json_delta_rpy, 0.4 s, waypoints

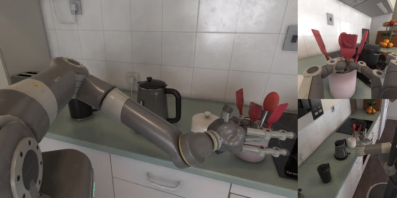R 671 275 147, 97 26 0, 26 -97 -4, 3, tips 0 -15 158, 30 113 166, 0 11 160, -30 113 166. Camera 211 -179 479, 21 89 -40, 97 -23 -1

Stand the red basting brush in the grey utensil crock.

{"arm": {"position": {"x": -1.9, "y": 0.5, "z": 0.0}, "rotation": {"roll": 0.3, "pitch": -0.3, "yaw": -0.1}, "grip": 0.11, "thumb": {"thumb_x": 0.0, "thumb_y": -9.0, "thumb_z": -0.1}, "index": {"index_x": 0.0, "index_y": 3.5, "index_z": -2.0}, "middle": {"middle_x": 0.0, "middle_y": 10.6, "middle_z": 0.0}, "ring": {"ring_x": 0.0, "ring_y": 3.5, "ring_z": -2.0}}}
